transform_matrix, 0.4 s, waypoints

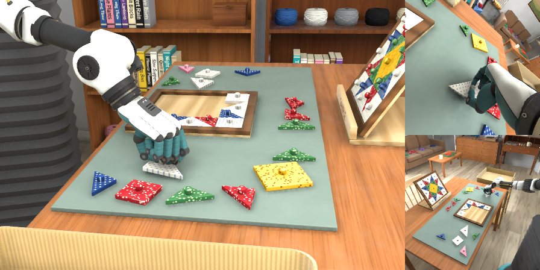R 390 -710 19, 0 0 -100, 87 -50 0, 3, tips 18 33 106, 19 58 108, 6 44 69, -10 41 61, -21 39 56. Base. Camera 333 -1500 414, 15 91 -39, 98 -18 -3
matrix: 0.500 0.866 -0.003 0.390 0.866 -0.500 -0.001 -0.710 -0.002 -0.003 -1.000 0.019; gripper: 0.003; thumb: 0.018 0.033 0.106; index: 0.019 0.058 0.108; middle: 0.006 0.044 0.069; ring: -0.010 0.041 0.061; little: -0.021 0.039 0.056
base: 0.000 0.000 0.000

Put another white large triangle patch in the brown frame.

matrix: 0.446 0.895 -0.003 0.398 0.895 -0.446 -0.001 -0.689 -0.002 -0.002 -1.000 0.051; gripper: 0.001; thumb: 0.018 0.032 0.106; index: 0.019 0.055 0.107; middle: 0.006 0.044 0.066; ring: -0.010 0.042 0.059; little: -0.021 0.040 0.053
